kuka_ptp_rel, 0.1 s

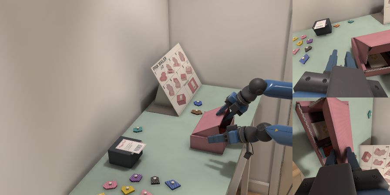R joints -46 5 96 -18 -65 -62, 488 112 123, 61 23 -76, 71 26 65, 32. L joints 2 -32 110 -53 -18 36, 422 282 109, 88 28 -38, 14 -93 -34, 24. Torso joints 738. Base. Camera -292 1345 964, 64 -62 -45, -71 -70 -6

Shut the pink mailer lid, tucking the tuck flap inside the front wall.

R: PTP_REL {A1 -0.39, A2 -0.93, A3 -0.72, A4 -1.80, A5 3.09, A6 1.72}
R: GRIP(30.3)
L: PTP_REL {A1 2.66, A2 1.43, A3 -0.67, A4 7.43, A5 0.87, A6 -11.86}
L: GRIP(27.2)
